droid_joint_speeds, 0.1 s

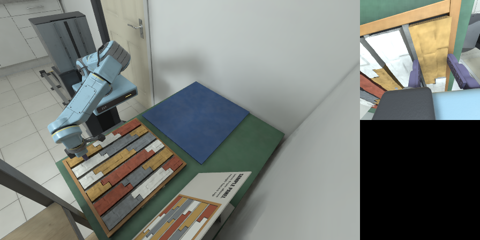R joints -4 58 -62 100 39 72 -8, 502 -288 37, 0 0 -100, -100 1 0, 49. Torso joints 498. Camera 1012 -289 700, -43 52 -74, 72 69 7

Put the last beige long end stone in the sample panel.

[0.03, -0.04, 0.03, 0.05, 0.09, -0.05, -0.06, 0.12, -0.001]
